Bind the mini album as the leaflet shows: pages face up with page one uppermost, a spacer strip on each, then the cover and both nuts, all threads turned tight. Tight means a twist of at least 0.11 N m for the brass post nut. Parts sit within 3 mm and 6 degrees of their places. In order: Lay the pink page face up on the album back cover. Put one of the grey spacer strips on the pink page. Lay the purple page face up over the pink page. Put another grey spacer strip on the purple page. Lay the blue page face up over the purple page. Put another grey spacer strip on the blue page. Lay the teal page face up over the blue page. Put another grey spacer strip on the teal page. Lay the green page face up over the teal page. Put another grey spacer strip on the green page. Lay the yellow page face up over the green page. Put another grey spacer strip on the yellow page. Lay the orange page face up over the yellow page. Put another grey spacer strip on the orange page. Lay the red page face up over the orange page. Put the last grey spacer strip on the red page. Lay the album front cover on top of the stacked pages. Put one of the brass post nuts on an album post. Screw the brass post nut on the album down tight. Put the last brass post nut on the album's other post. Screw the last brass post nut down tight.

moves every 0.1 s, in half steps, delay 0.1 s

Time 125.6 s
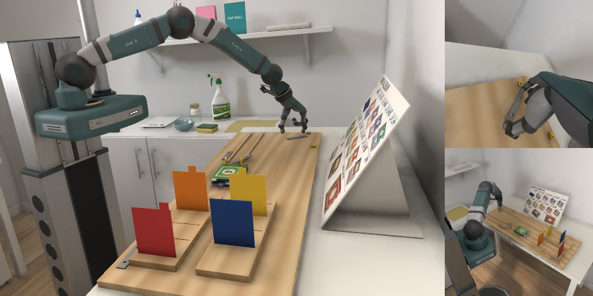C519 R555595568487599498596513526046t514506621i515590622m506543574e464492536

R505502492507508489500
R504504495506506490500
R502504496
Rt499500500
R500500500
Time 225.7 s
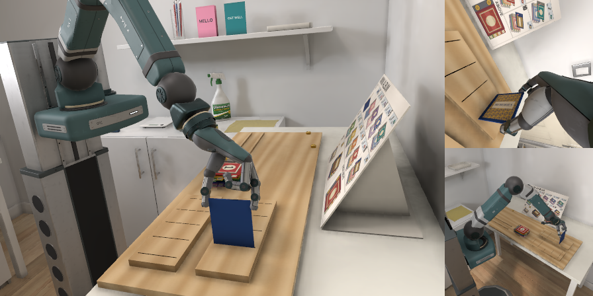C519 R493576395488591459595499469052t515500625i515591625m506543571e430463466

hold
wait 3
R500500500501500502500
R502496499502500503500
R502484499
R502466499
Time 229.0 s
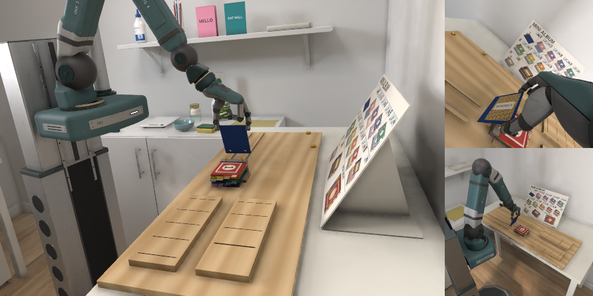C519 R498569495502600507595500470052t515500624i516591625m506543569e421442506

R479524438489500504500
R481528437489500504500t501506501i499495501m500500499
R481538441490500503500
R484546449492500502500
R487548459492500502500
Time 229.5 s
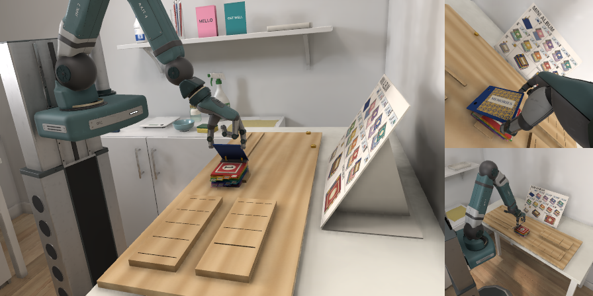C519 R493577481499600499595501470052t516501625i515592625m506543568e426445500

R491546468494500501500
R492540479
R496524489
hold
R499500498
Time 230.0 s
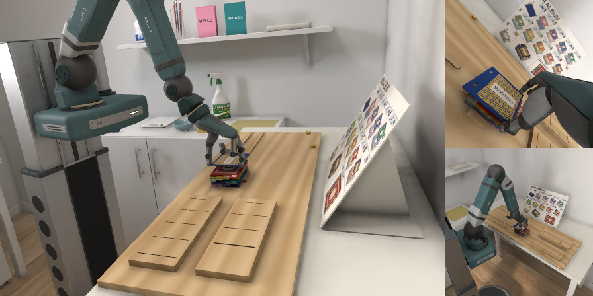C519 R491587475498600495595501470052t516501625i514592625m506543568e434451494

hold
hold
Rt499505500
hold
hold
hold
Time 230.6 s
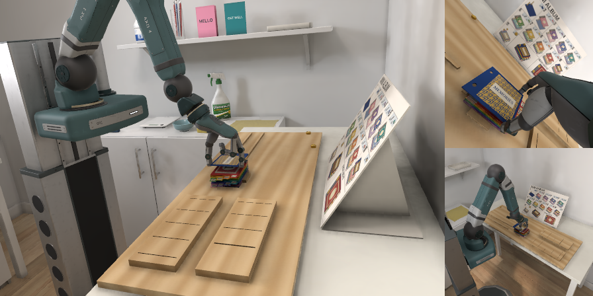C519 R491587475498600495595501470051t515501624i514591626m506543568e434451494

hold
R499500494498498501500
R497500488496496500500t500504500i501496500
R498500485496496500500m500500501
R498500485497498502500t500504500
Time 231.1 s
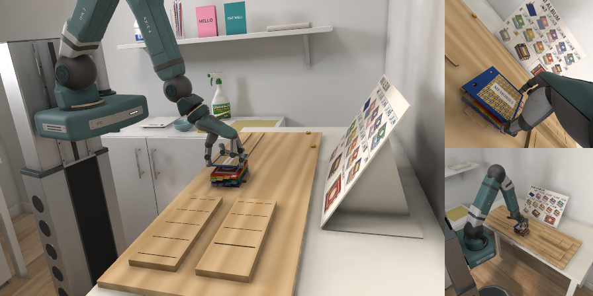C519 R491587473498600493596500471052t515500624i515592625m506543568e434451493

R498500489497498502500m500500502
R498500492i500496500
R499500494t500504501
hold
R500502500i500497501
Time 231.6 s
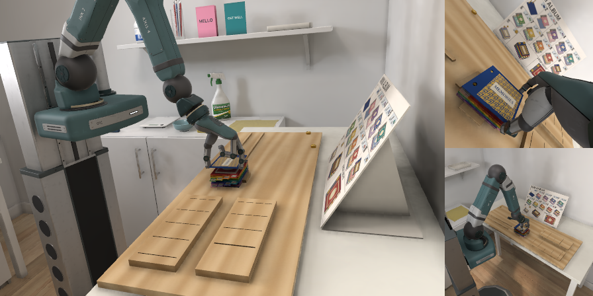C519 R491587471497600491596501473052t515500624i515591625m506543570e434452492

R498504501t500504500m500500501
R498508501
R500510500i500496500
R500512500
R500514500
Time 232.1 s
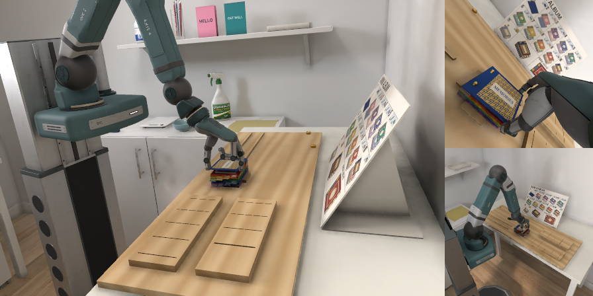C519 R490588471497600491596501473052t515500624i515592625m506543571e435453492

R500510500
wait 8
Rt500502500i500498500
Rt500501500i500499500
Rt500498500i500502500
Rt500496500i500504500
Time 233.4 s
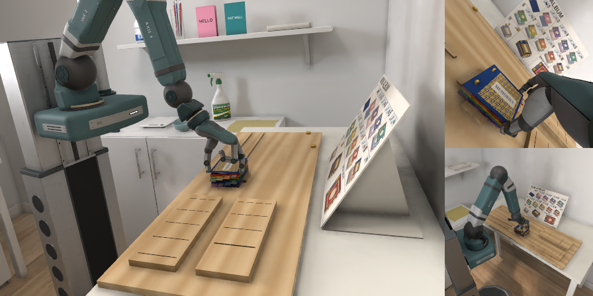C519 R490590471497600491596501473053t515500624i515592625m506543571e437454491

Rt500494500i500506500
Rt500497500i500504500m500500502
Rt500500501i500501500
Rm500500502
R500496500m500500502
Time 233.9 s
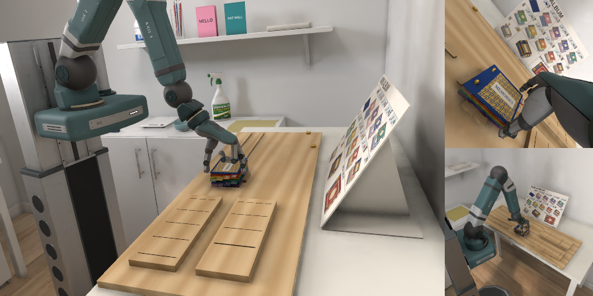C519 R490590471497600491596501473061t515495624i515598625m506543573e437454491

R500486500t500501500
R500474500t500507500i500492499
R501458502t500509497i500487491
R511456510500498500500t500510493i500486487
R536470530502492499500t500510487i501488485
